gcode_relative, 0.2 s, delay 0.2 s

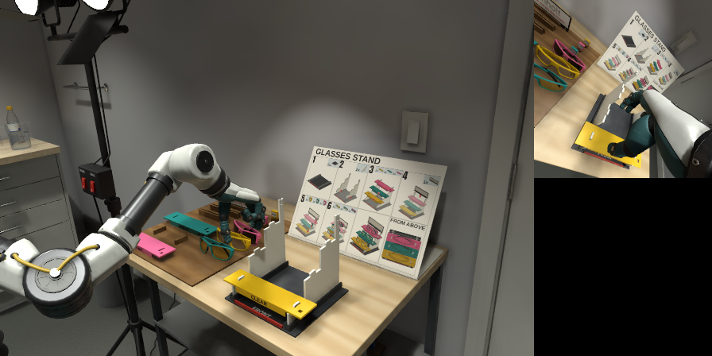R 511 -572 175, 2 -8 -100, 96 -28 4, 70, tips 15 4 124, 24 89 126, 6 89 125, -10 40 66, -21 39 60. Base. Camera -179 -1068 582, 81 49 -31, 51 -86 -5

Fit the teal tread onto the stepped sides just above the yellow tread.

G91 G1 X3.1 Y2.5 Z-0.2 A-0.1 B0.1 C0.0 S70.5
M100 (base) 13.1 43.4 5.7
